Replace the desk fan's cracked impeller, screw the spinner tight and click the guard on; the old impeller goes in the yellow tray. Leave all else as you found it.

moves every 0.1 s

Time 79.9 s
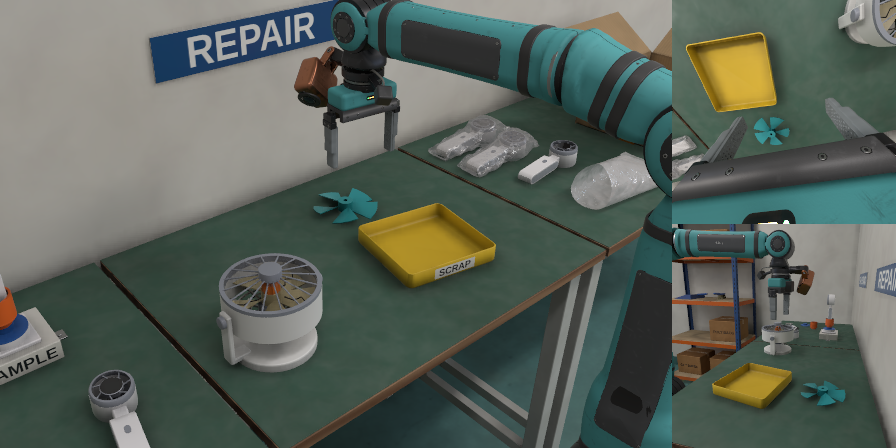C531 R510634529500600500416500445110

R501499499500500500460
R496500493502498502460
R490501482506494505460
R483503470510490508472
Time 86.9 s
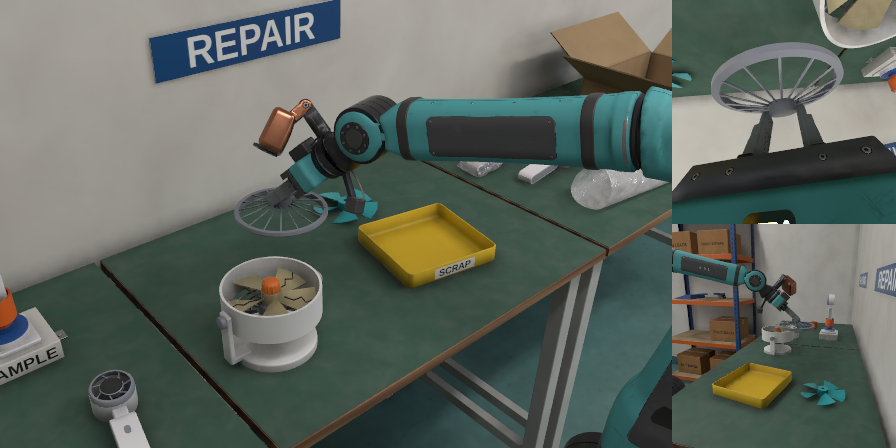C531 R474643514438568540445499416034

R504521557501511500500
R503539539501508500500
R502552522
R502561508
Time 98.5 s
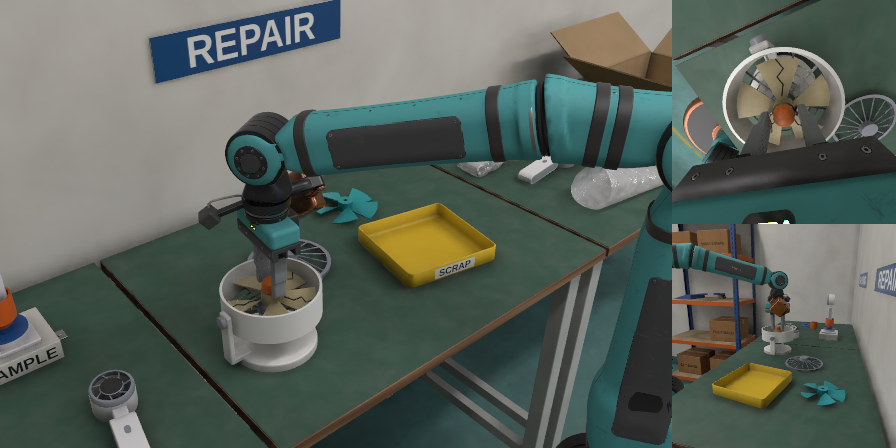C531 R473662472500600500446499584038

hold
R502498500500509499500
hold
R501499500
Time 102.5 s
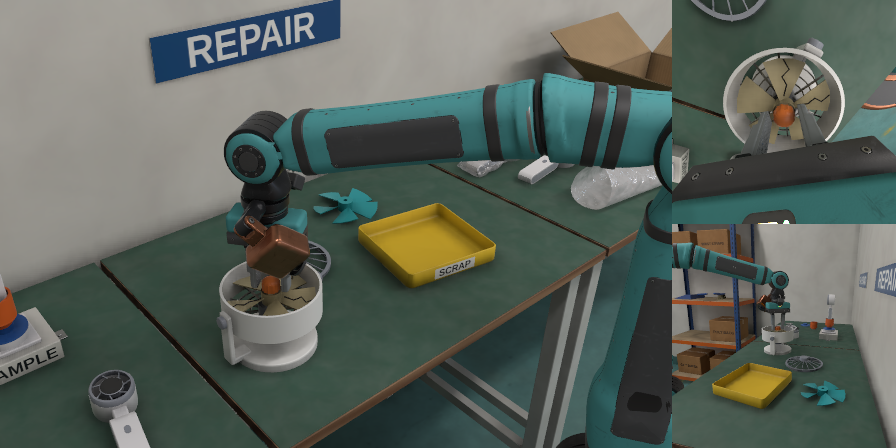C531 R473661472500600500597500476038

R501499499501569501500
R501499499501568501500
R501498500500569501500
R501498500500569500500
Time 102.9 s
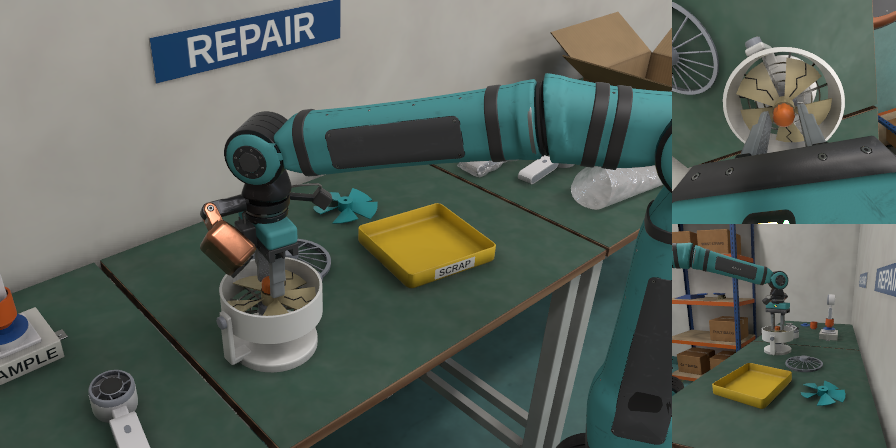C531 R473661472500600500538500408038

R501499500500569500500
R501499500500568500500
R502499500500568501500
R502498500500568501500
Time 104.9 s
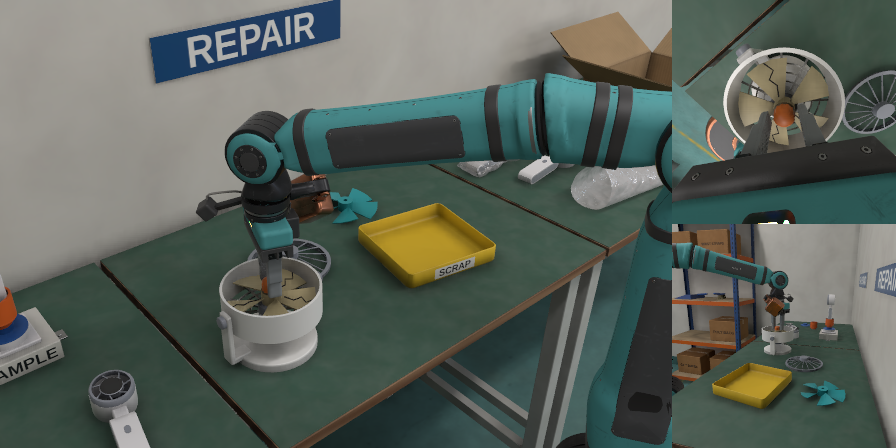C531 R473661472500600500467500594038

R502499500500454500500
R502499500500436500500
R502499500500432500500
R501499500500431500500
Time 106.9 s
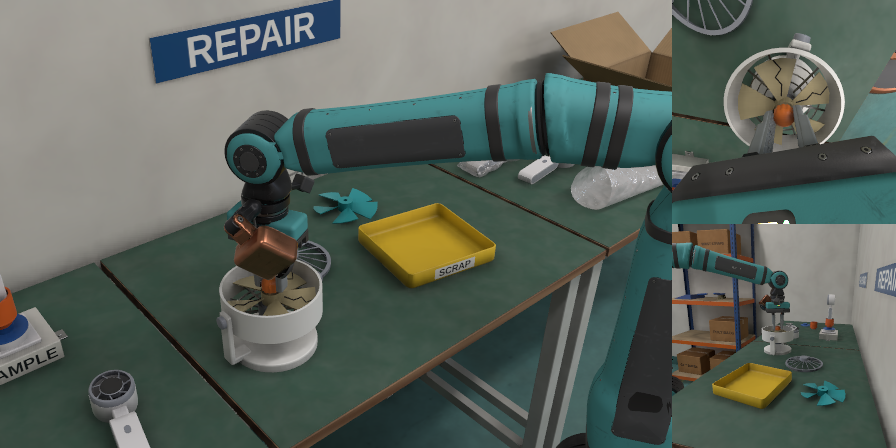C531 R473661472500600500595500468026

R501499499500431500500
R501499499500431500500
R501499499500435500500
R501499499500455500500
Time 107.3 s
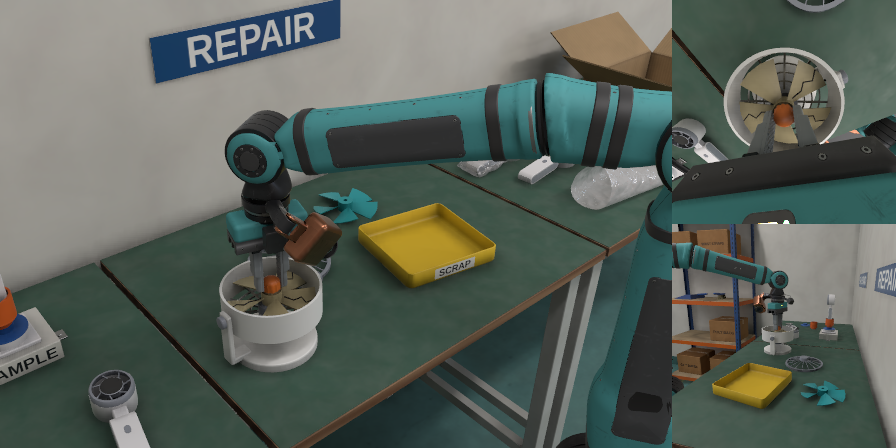C531 R473661472500600500589500546026

R501499500500477500500
hold
hold
hold
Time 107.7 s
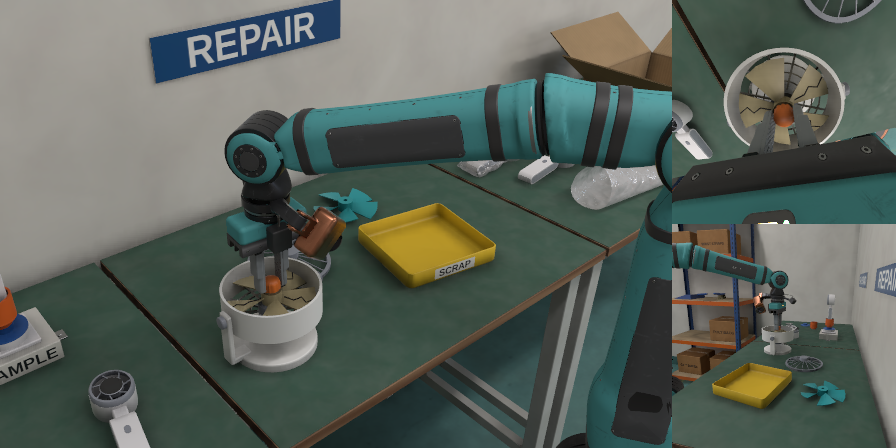C531 R473661472500600500583500556026

R501499499500523500512
R501499499500546500500
R502499500500564500500
R502499500500568500500
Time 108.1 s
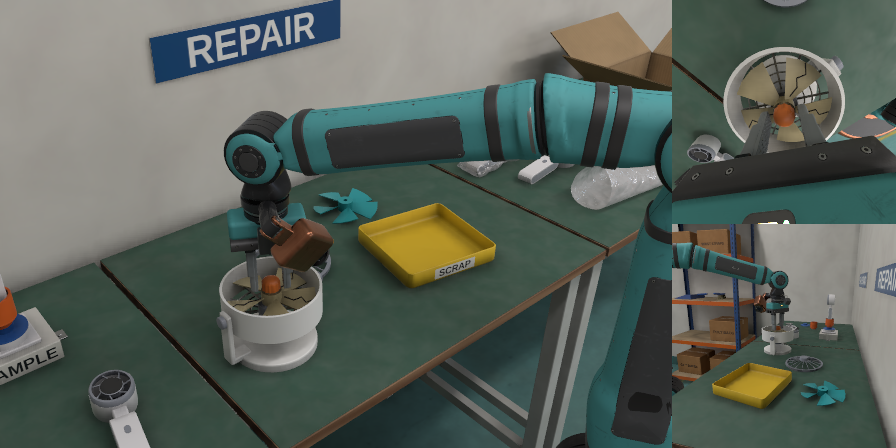C531 R473661472500600500600500507038

R502499500500569500500
R501499500500569500500
R501498500500568501500
R501498500500568501500
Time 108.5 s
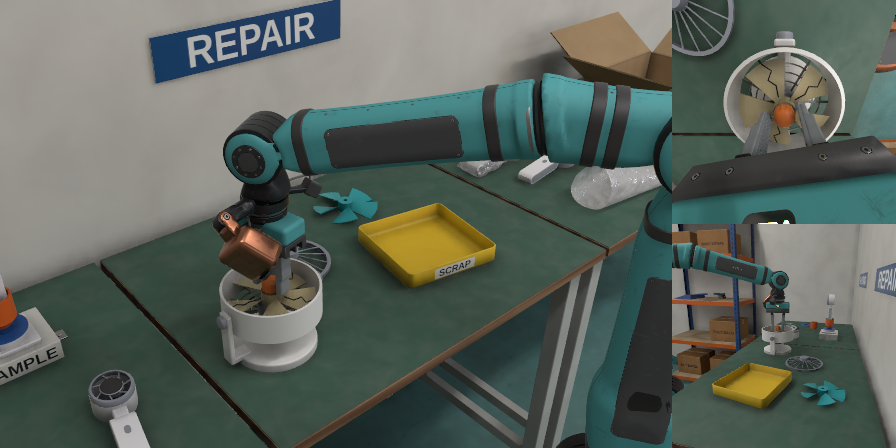C531 R473661472500600500572500431038

R501498499500568501500
R501499499500569501500
R501499500500569500500
R502499500500569500500
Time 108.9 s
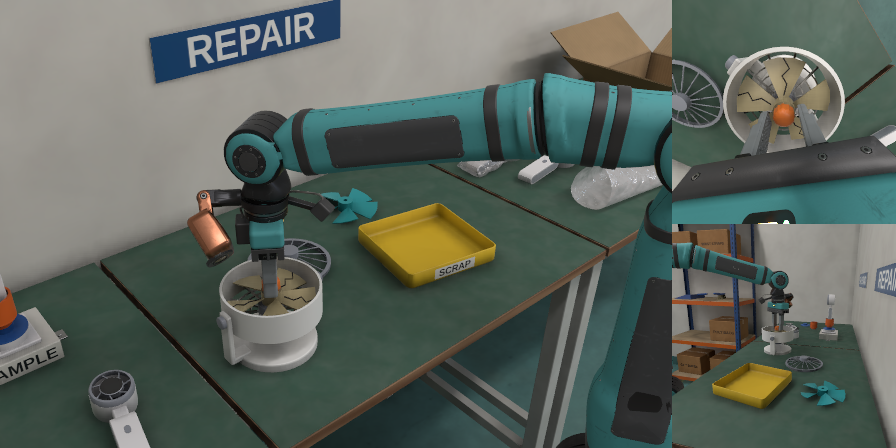C531 R473661472500600500498500400038

R502499500500569500500
R501499499501569501500
R501498499501568500500
R501498500500568500500
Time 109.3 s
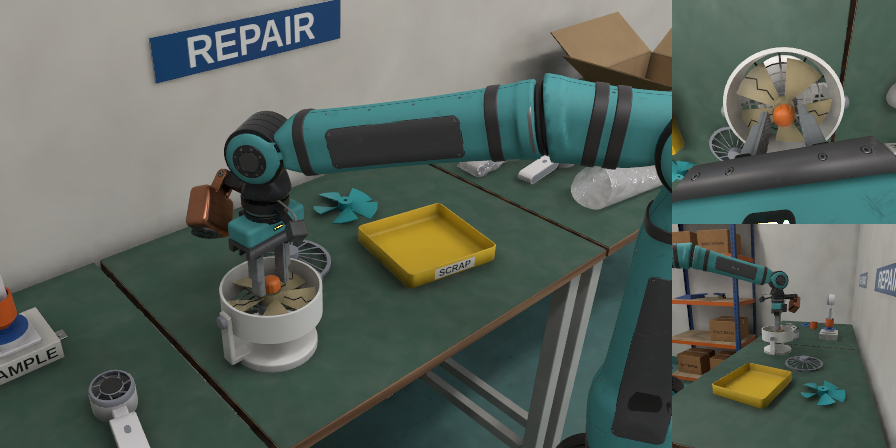C531 R473661472500600500425500434038

R501498500500568500500
R501499500500569500500
R502499499501569500500
R502499500501569500500
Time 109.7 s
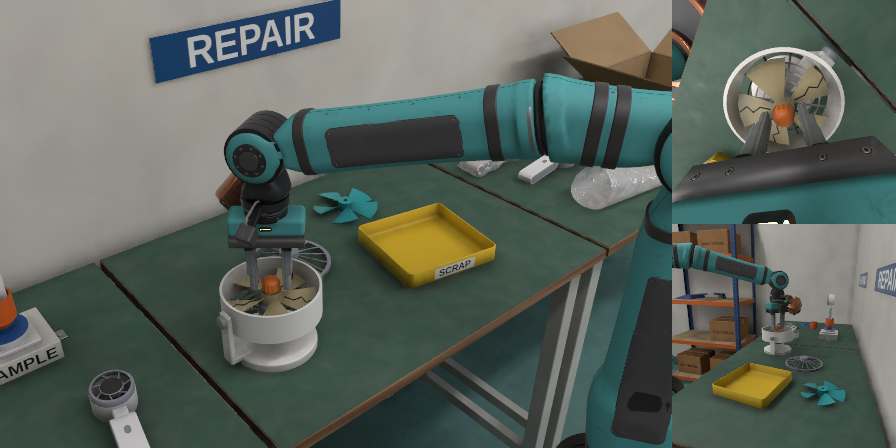C531 R473661472500600500401500511038

R501499500501569500500
R501499500500568500500
R501499500500568500500
R501498500500565500500
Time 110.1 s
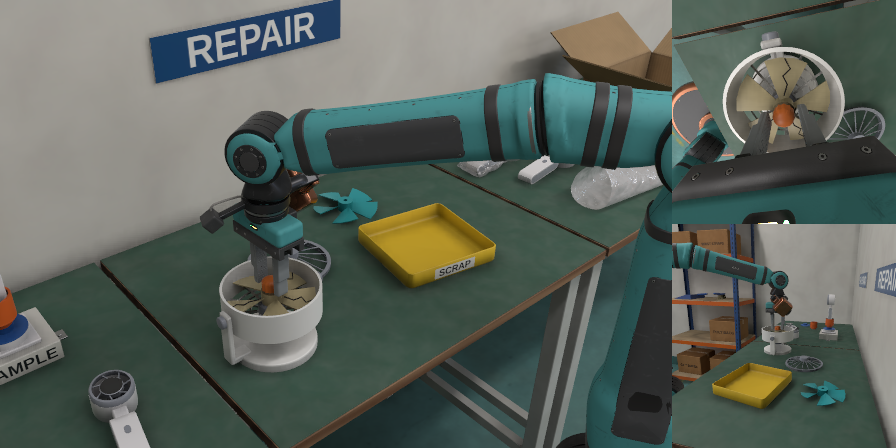C531 R473661472500600500441500581038

R501498499500546500500
hold
hold
R501499500500501500500
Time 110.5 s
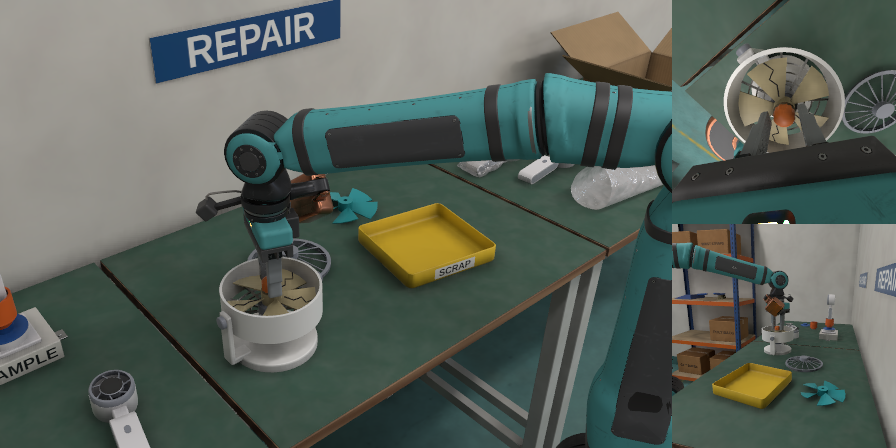C531 R473661472500600500468500595038

hold
hold
R502499500500477500462
R502499500500454500500
R502498500500436500500
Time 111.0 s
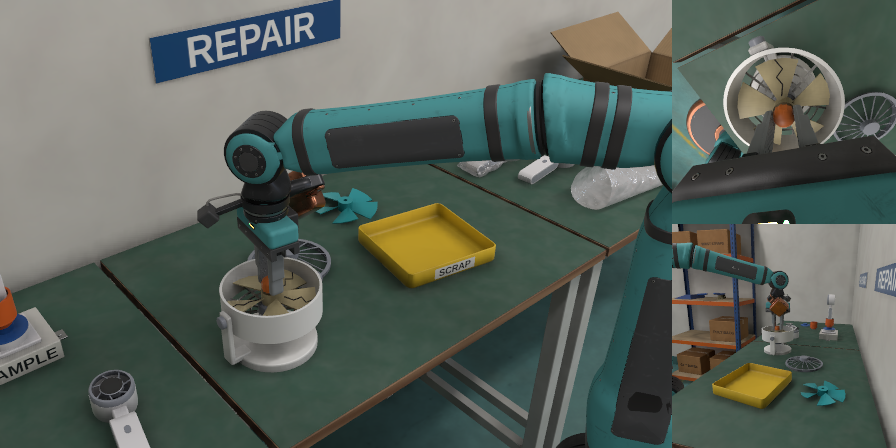C531 R473661472500600500440500580027

R502498500500431500500
R501498500500431500500
R501499500500431500500
R501499500500431500500
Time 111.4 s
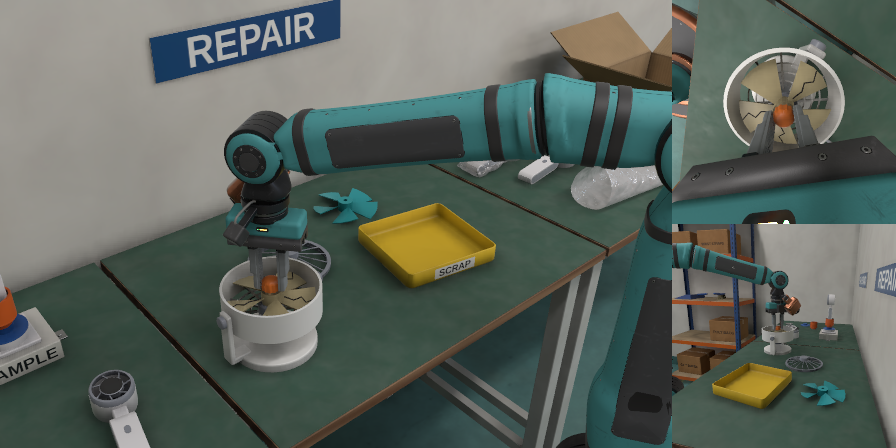C531 R473661472500600500400500509027

R501499500500431500500
R501498500500431500500
R501498500500431500500
R501498500500431500500
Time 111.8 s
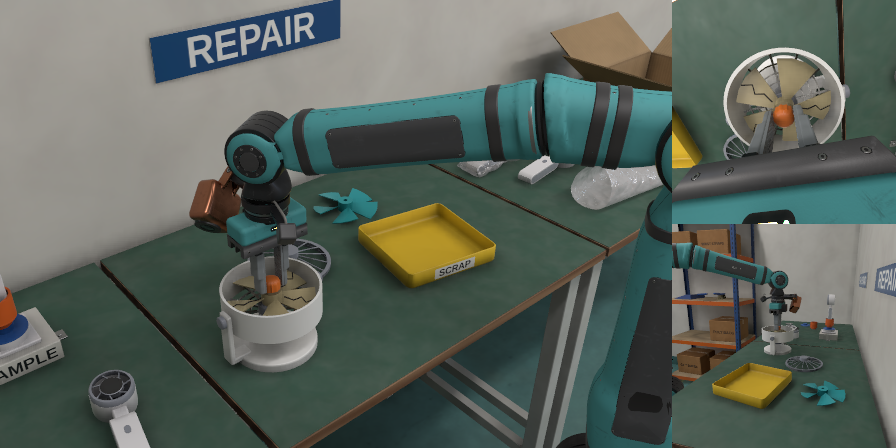C531 R473661472500600500426500432027

R501498500500432500500
R501498500500432500500
R501498500500432500500
R501498500500431500500
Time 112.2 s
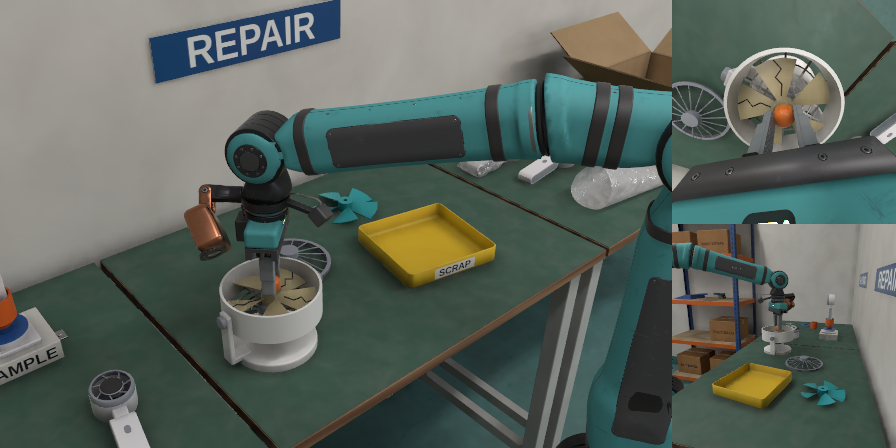C531 R473661472500600500499500400027

R501498500500431500500
R501498500500431500500
R501499500500431500500
R501499500500431500500
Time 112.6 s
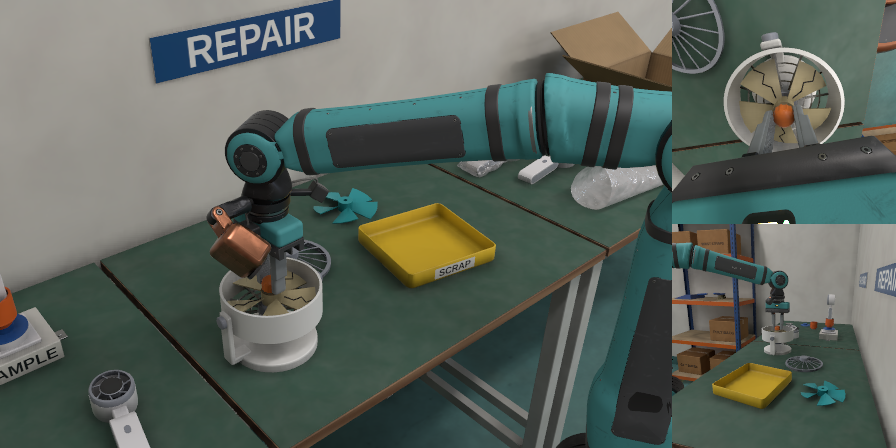C531 R473661472500600500566500425027

R501498500500431500500
R501498500500432500500
R501498500500432500500
R501499499500432500500
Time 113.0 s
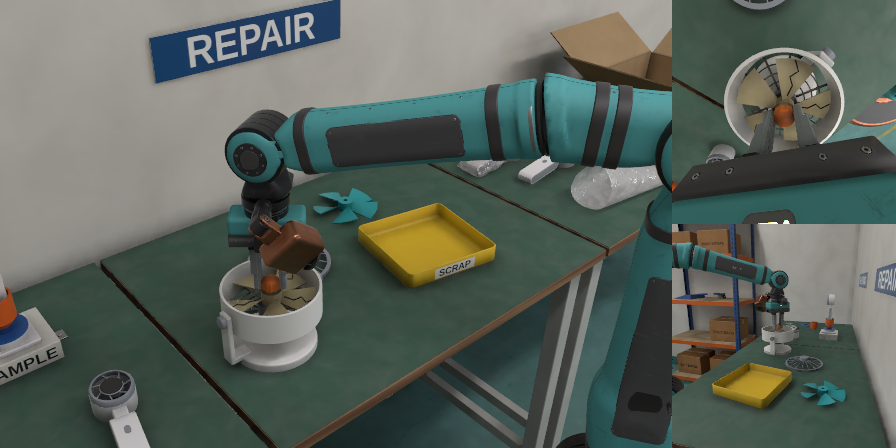C531 R473661472500600500600500508027

R501499499500435500500
R501497499500454500500
R502495500501476500500
R502495500
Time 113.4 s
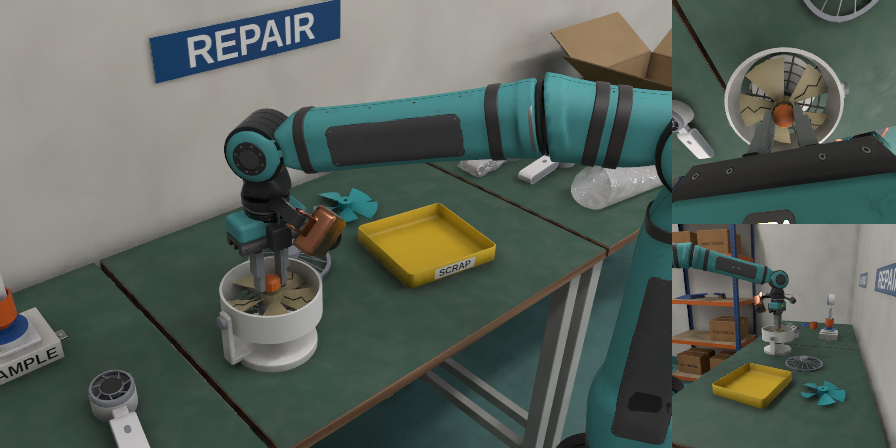C531 R473660472500600500583500556027

hold
hold
hold
R507484499
R516471498500501500500
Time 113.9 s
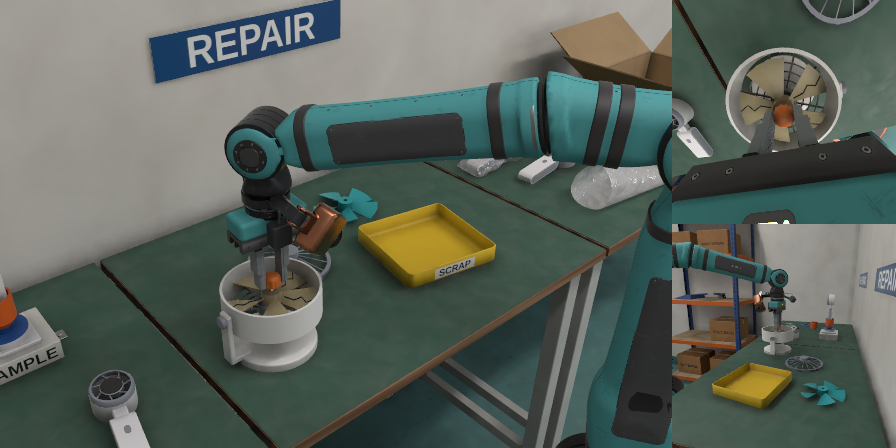C531 R474658472500600500583500556027

R536470497500503500500
R553483495500504500500
R564498494500504500500
R567506494500504500500
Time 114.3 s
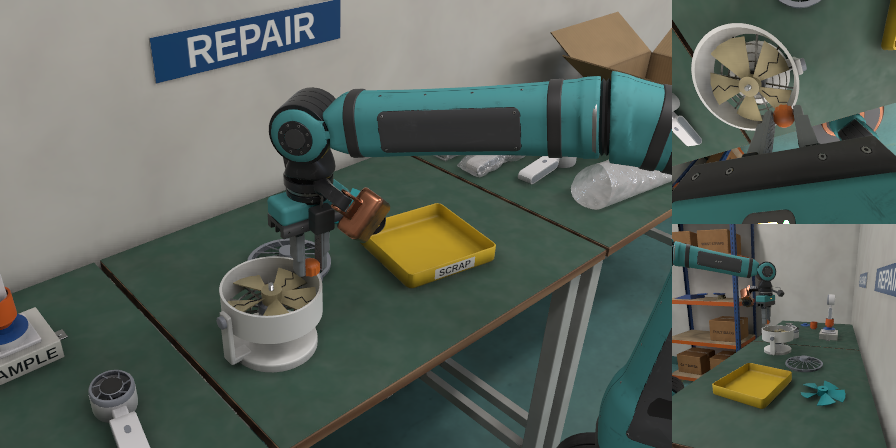C531 R491653470499600500585500553027

R567512494500504500500
R565517494500505499500
R557528494500504499500
R546541496500503499500
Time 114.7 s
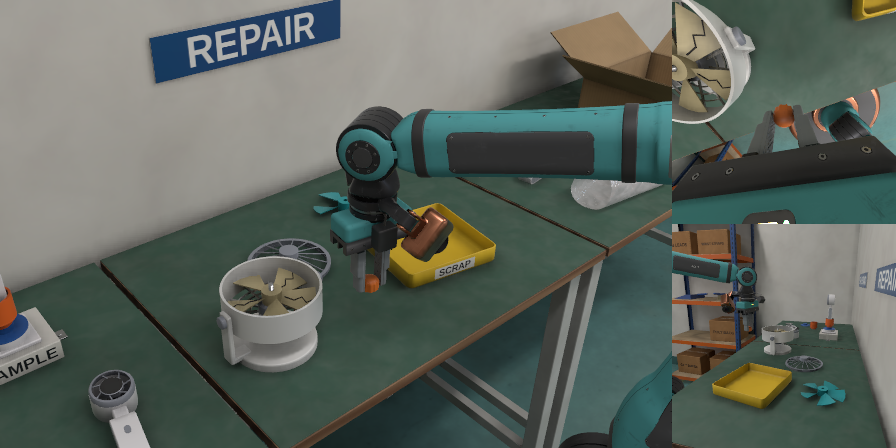C531 R511658468500600500587500549027

R528554497
R514560498500501500500
R504557499
R501549499
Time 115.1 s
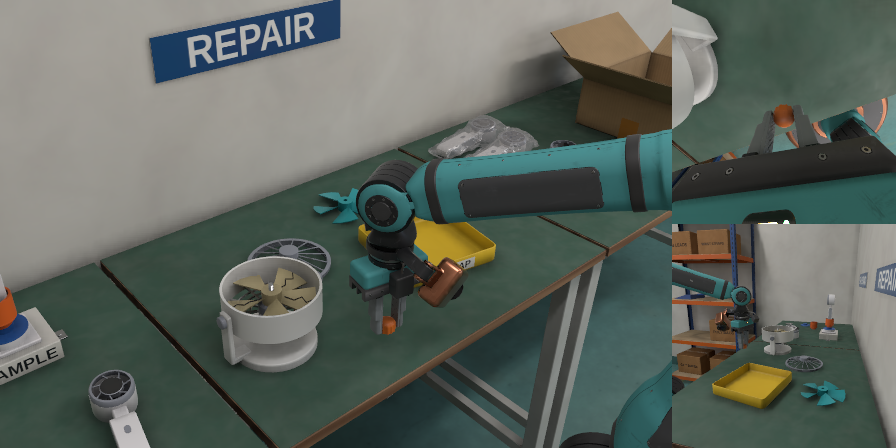C531 R518680467500600500588500547027

R501535499
R501523499
R501512499
hold
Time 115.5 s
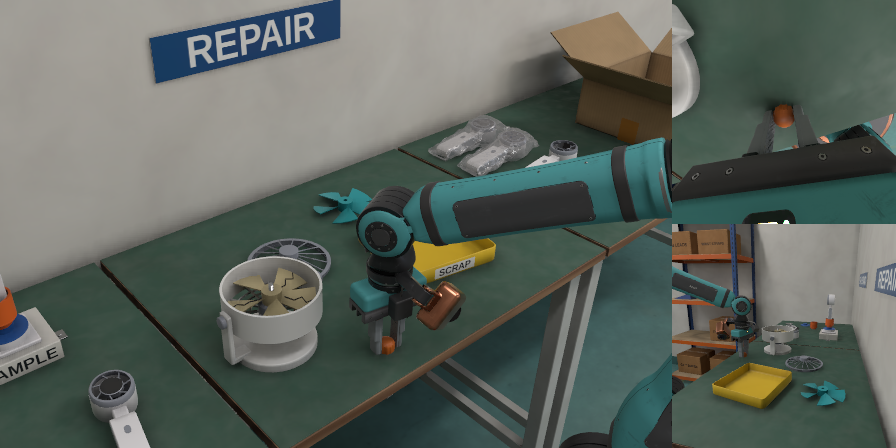C531 R518688467500600500588500547027

hold
hold
R500499500500500500519
hold
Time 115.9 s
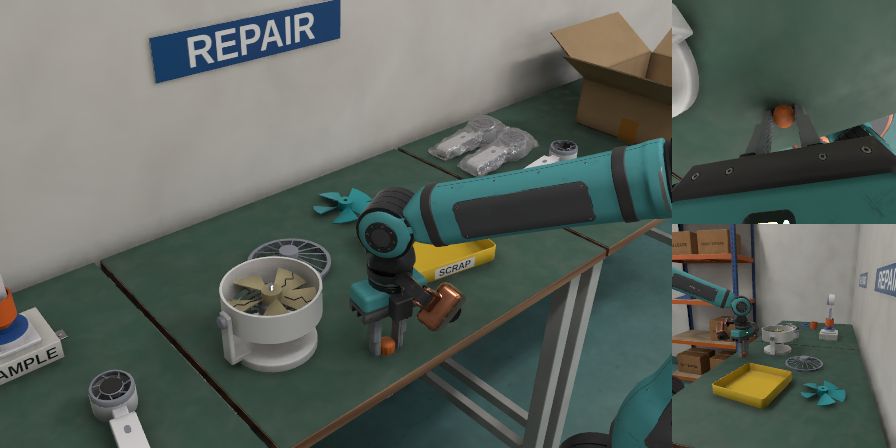C531 R518689467500600500588500547030

hold
hold
R501496499
R501483499
R501466499
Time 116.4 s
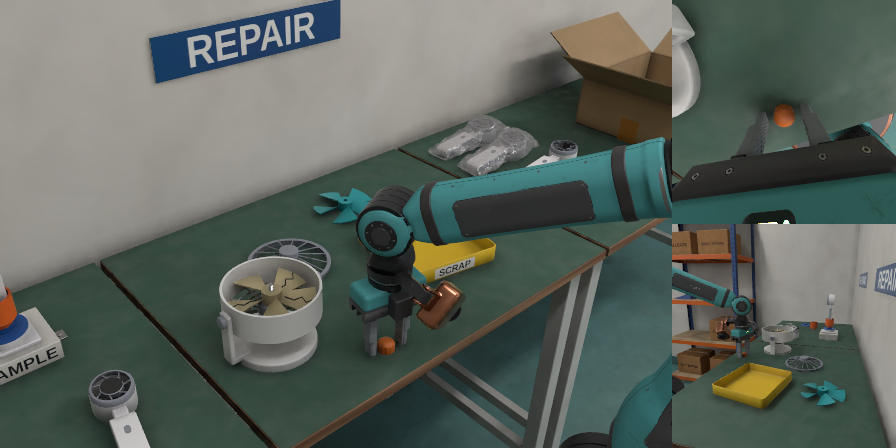C531 R518687467500600500588500547046

R500451499500501500500
R498444500500504501500
R491443501501514504500
R482446501502526509500
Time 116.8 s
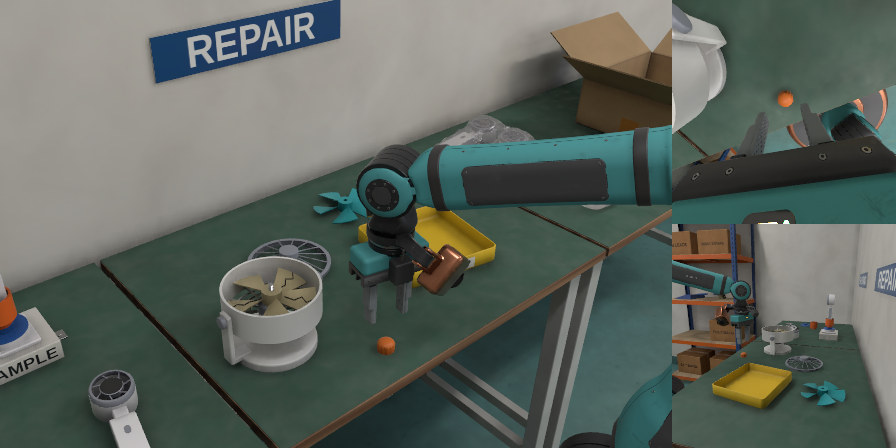C531 R517670467498600500590501543046

R473457502502539514500
R467470503501548517500
R464480504498553520500
R463484503495554522500
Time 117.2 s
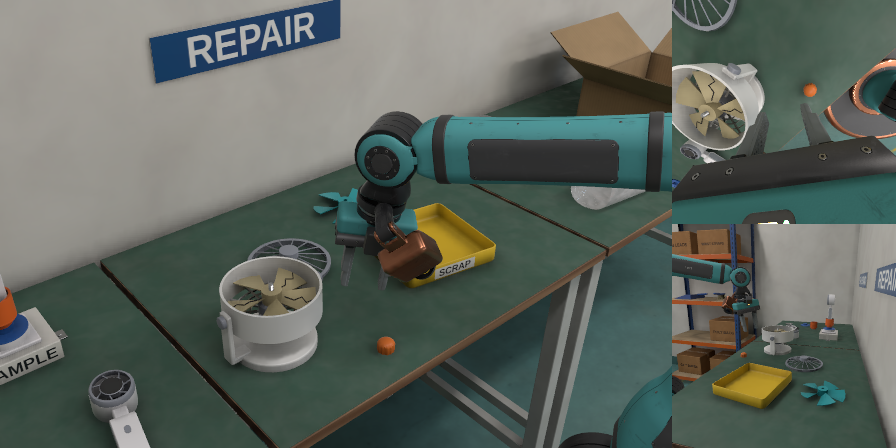C531 R507657469483598507598518492046

R463485503492553524500
R463485503489552525500
R462485503486551526500
R463485503483550527500
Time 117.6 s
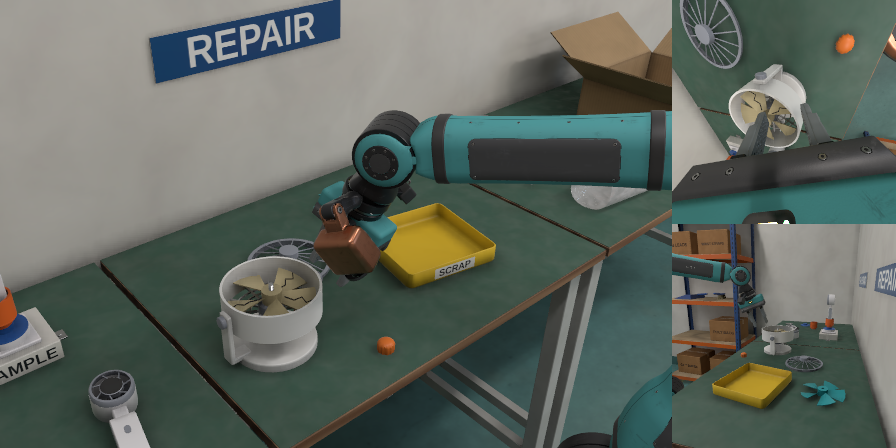C531 R495653470465593514572536440046

R463485502480548528500
R463485503477546529500
R464486502475544529500
R465489502474541529500
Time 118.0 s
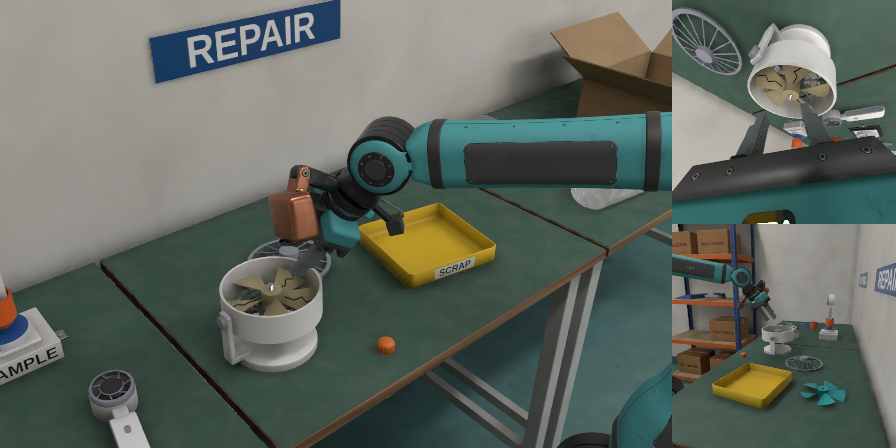C531 R481647472443580520506528404046

R471499501476533524500
R478509501481524519500
R488515501489513512500
R495515500495506506500
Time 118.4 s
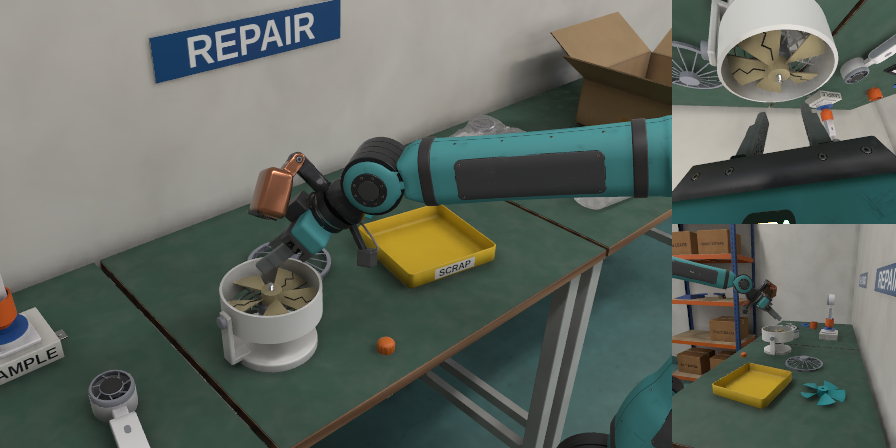C531 R472648472432570522471503404046

R500510499
hold
hold
hold
hold
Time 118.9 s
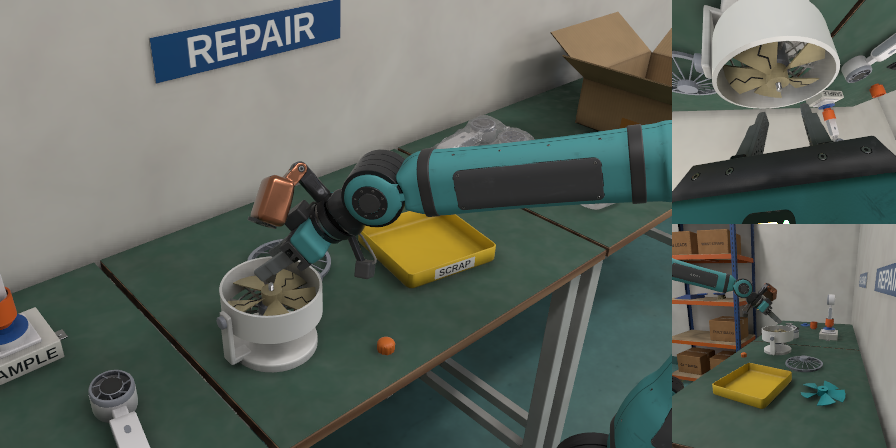C531 R472652472431569523468500405046

hold
hold
R500499499
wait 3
R501509499
R500519500
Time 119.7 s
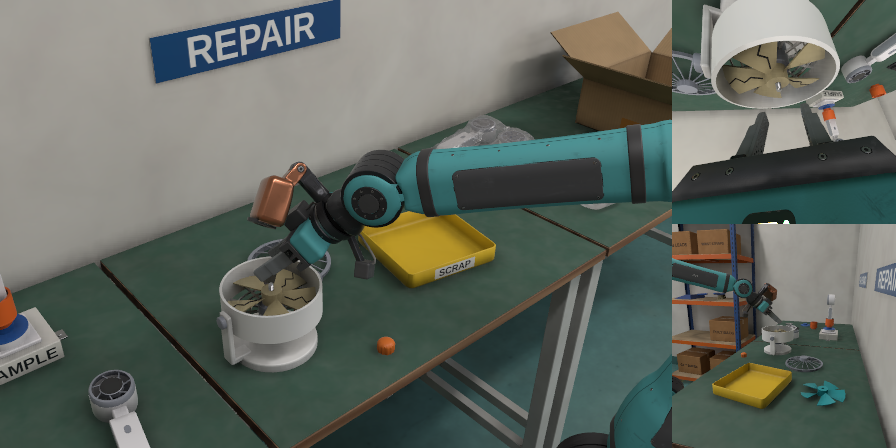C531 R472652472431569523468500405046

R500525500
R500523500
R501517499
R501511499
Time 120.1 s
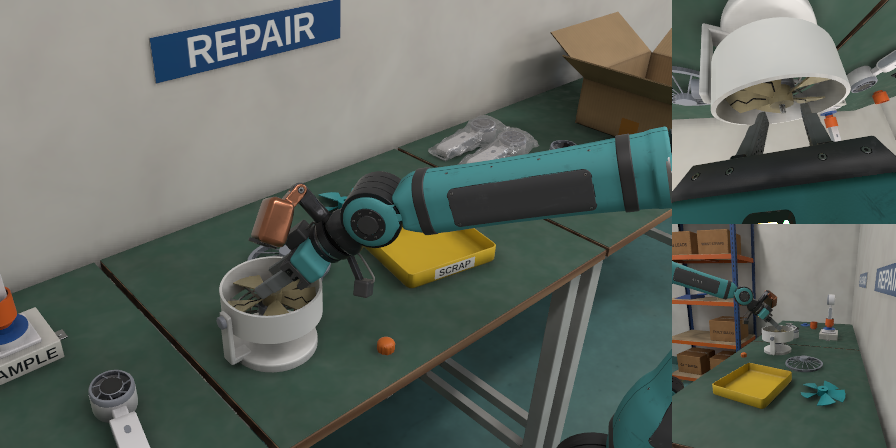C531 R471661472431569523468500405046

R501505499
hold
hold
hold
R500499499500500500460
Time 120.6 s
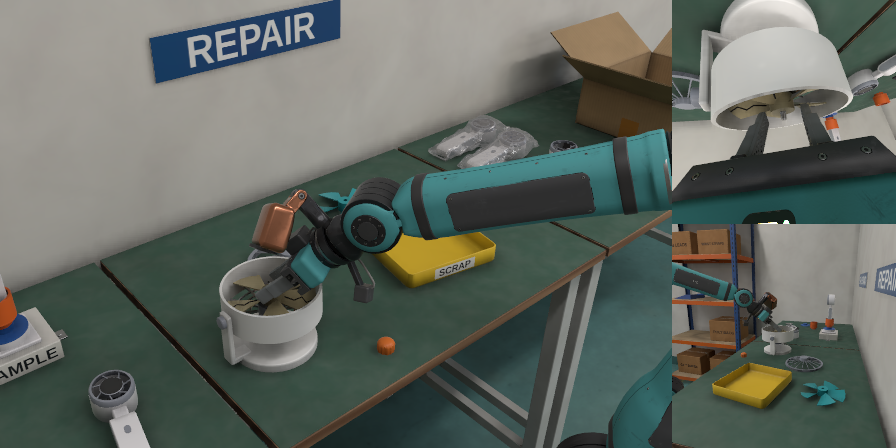C531 R471662472431569523468500405046

R500499499500500500460
R500499499500500500463
R501499500
R501498500
R501490500
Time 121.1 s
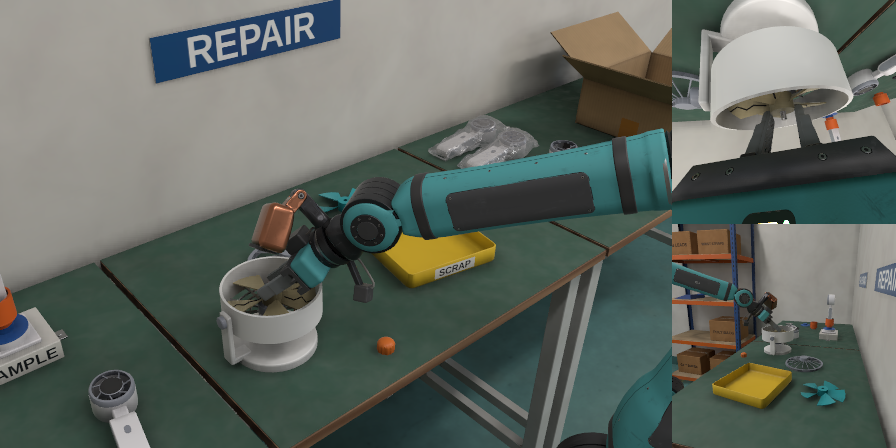C531 R471662472431569523468500405030

R501480499
R501473499
R501471499
R501476499
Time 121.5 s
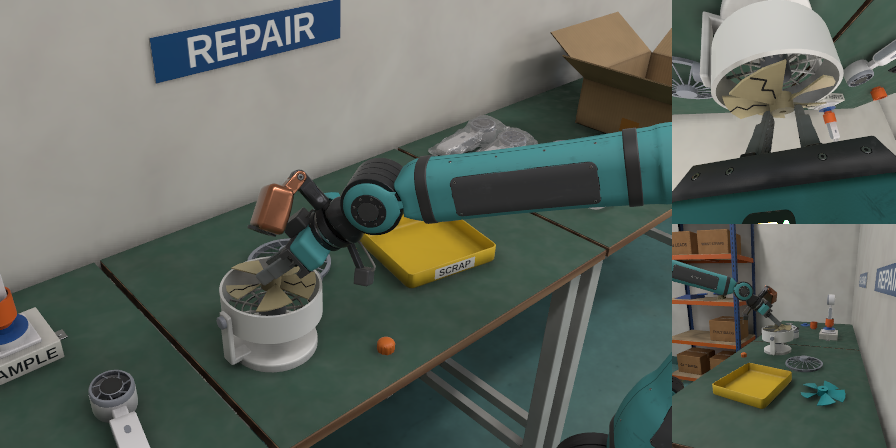C531 R471654472431569523468500405030

R501483499
R500490500
hold
hold
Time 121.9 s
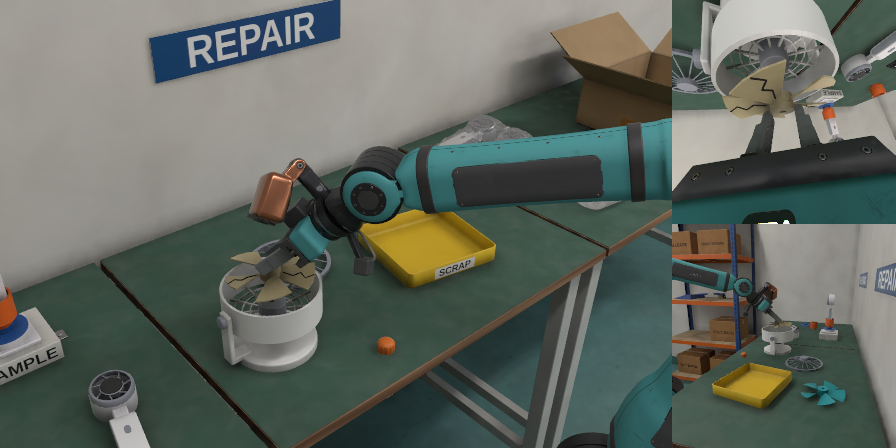C531 R471651472431569523469500405030

R501499499
hold
R502497500
R507485506501502500500
R515474514501505500500
R528477527500509500500
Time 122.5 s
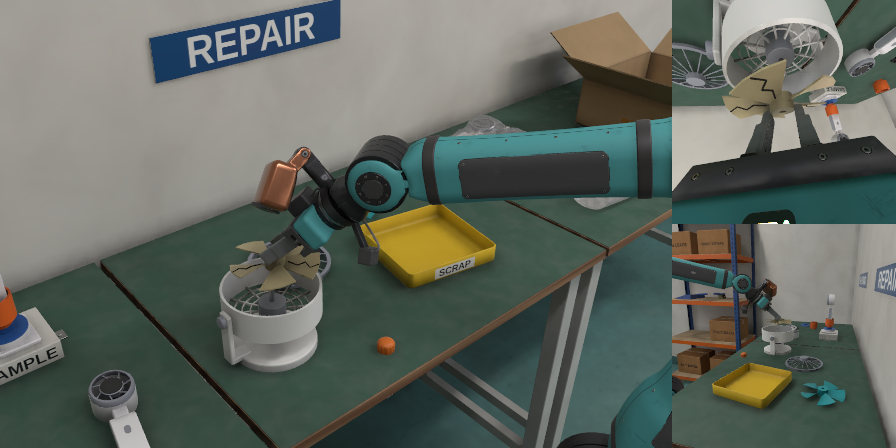C531 R474646475432569525465500406030

R540491539500513500500
R548506548500515500500
R551512550501517500500
R551514551501517500500
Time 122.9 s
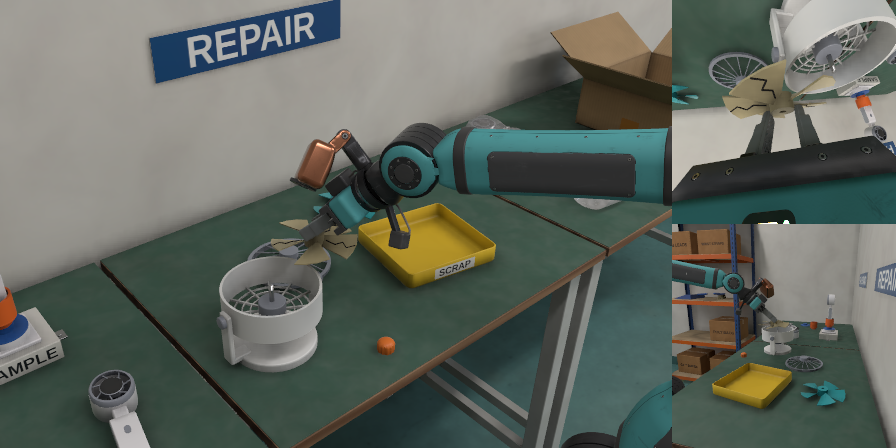C531 R490647491437568536450499413030

R551515550501517499500
R551515551501517499500
R551515550501517499500
R552514551501517500500
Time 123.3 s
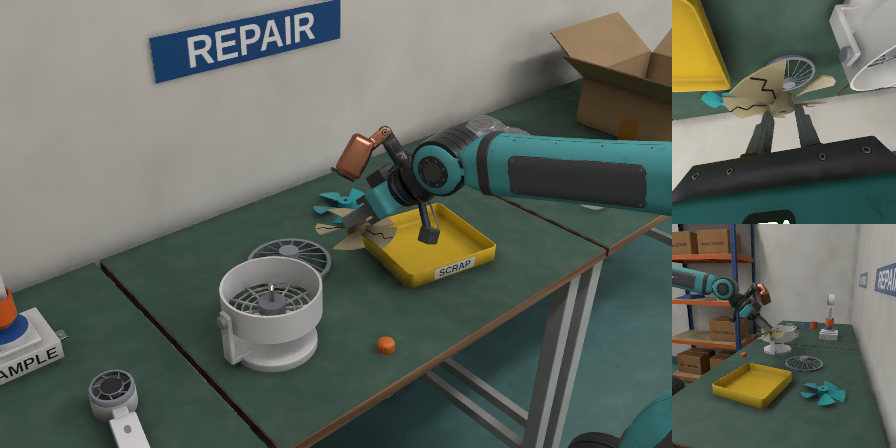C531 R508652508445568548434499425030

R552515550500517500500
R552515551500517499500
R552516550500517499500
R552518550501517499500
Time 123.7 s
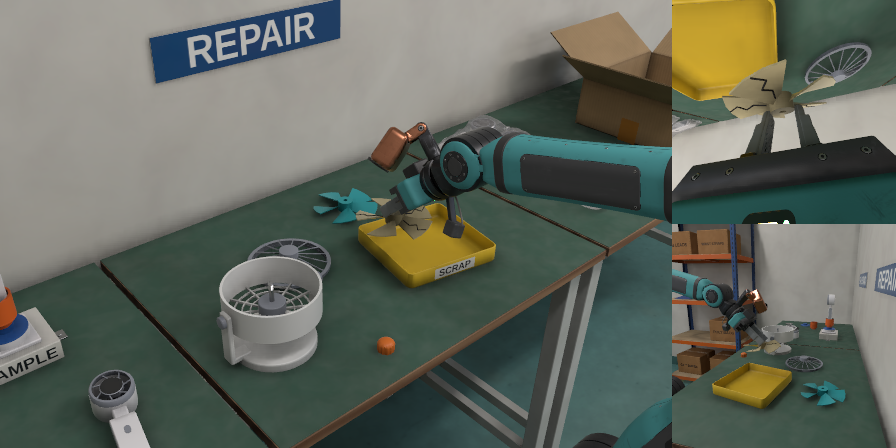C531 R524657523454569556422499437030

R550521548501516499500
R543531541501514499500
R533543532500511499500
R520551519
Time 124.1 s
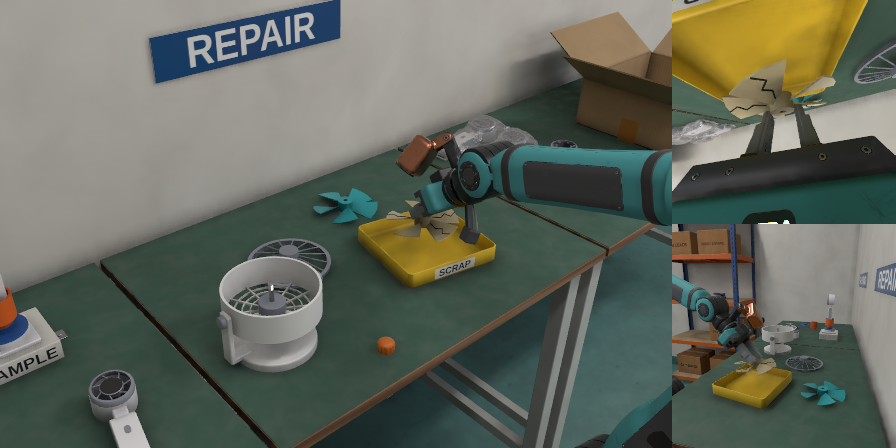C531 R540669538465569564412499452030

R510549509
R504538502
R502525499
R501513498
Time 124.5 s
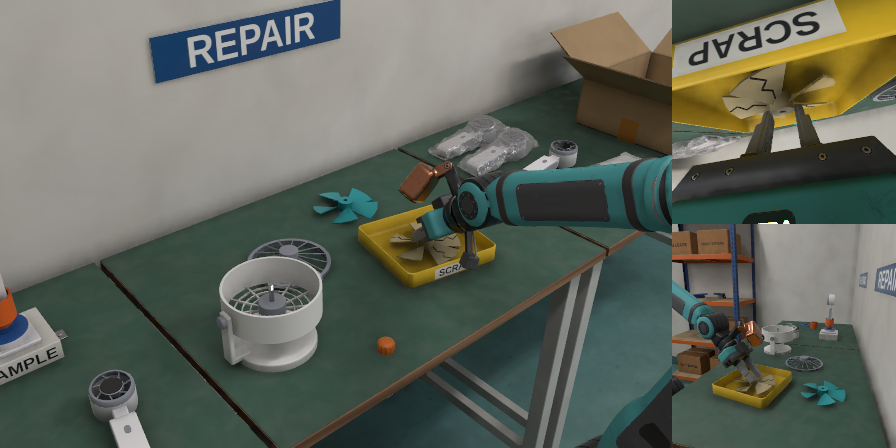C531 R541682540466569564412500453030

hold
hold
hold
R500500500500500500516
hold
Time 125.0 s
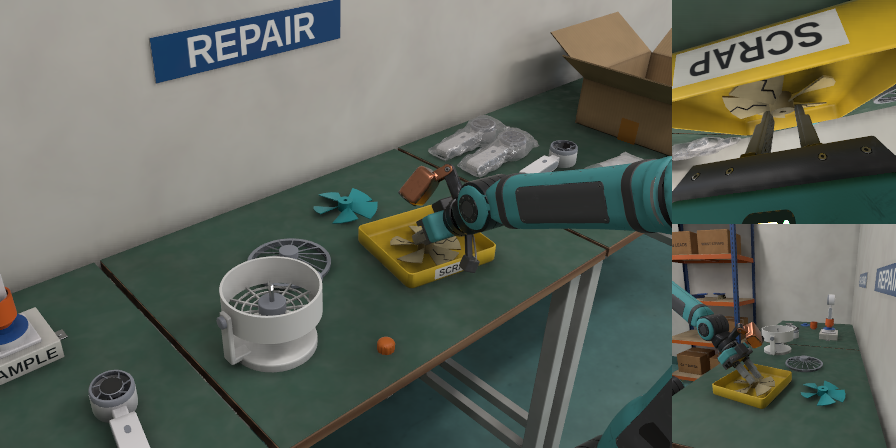C531 R541683540466569564412500453031

hold
hold
R500495499
R498481502
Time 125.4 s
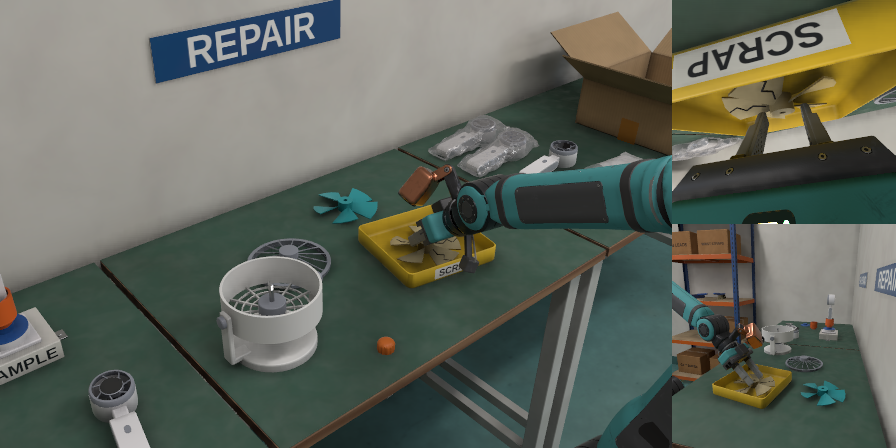C531 R541683540466569564412500453046

R493466507
R481461519500499500500
R469467531500498500500
R459479543
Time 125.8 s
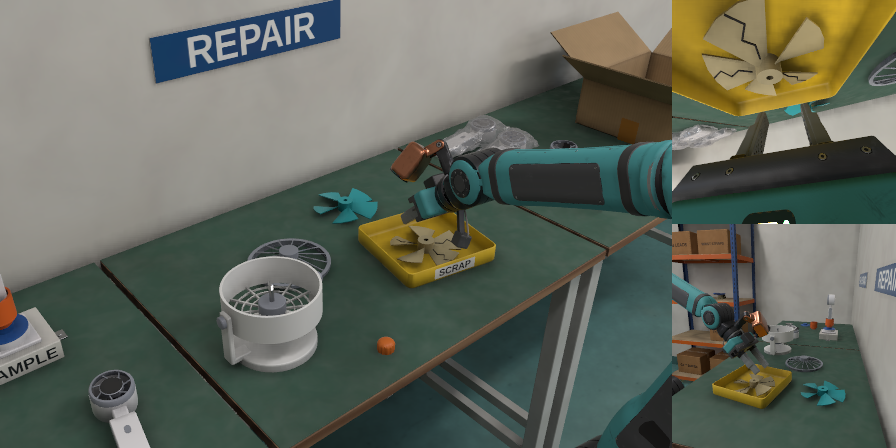C531 R536671545465569564412500452046

R455488548499497500500
R453493549499497500500
R453495549499497500500
R453495549500497500500
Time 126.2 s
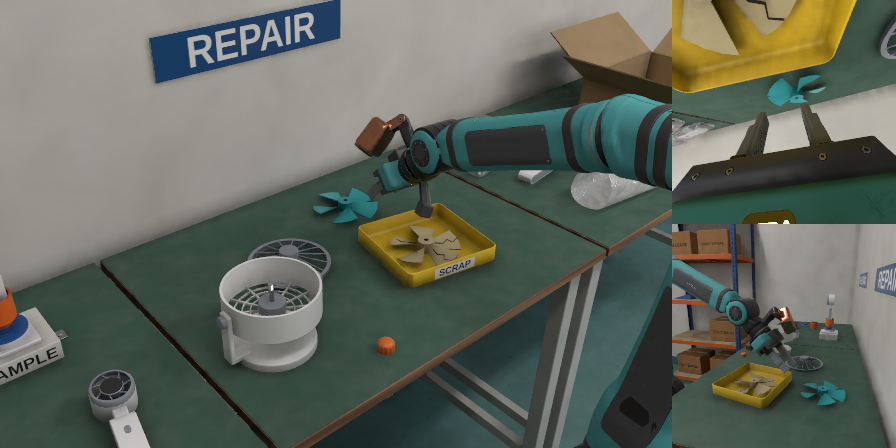C531 R520668563464570561414500450046

R454497548500497500500
R459502542500497500500
R468508533
R481513519
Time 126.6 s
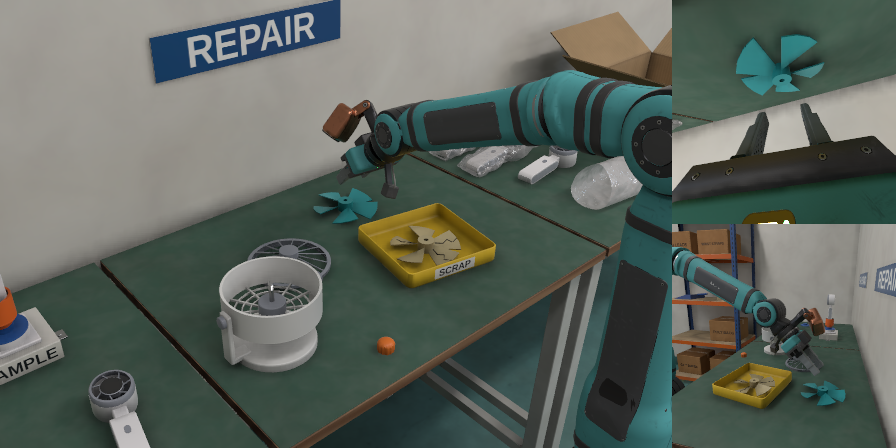C531 R506669578462571560415500447046

R491513508
R498509501
hold
hold
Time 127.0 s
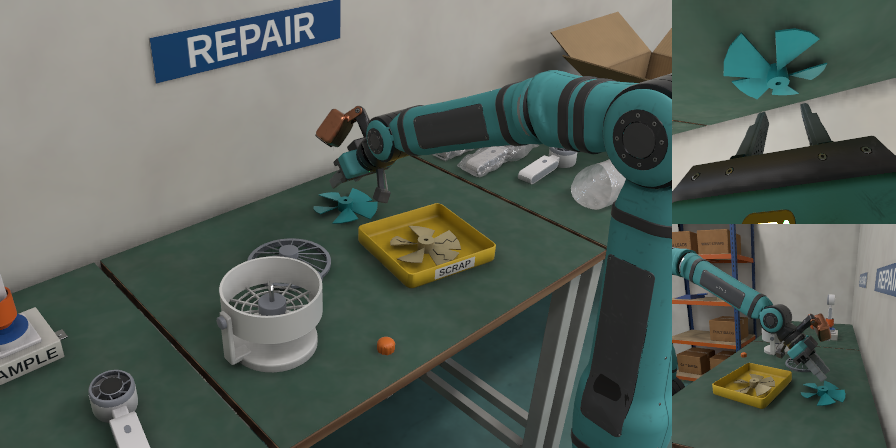C531 R503673581462571560415500447046

hold
hold
R501509499
R501518499
R500525499
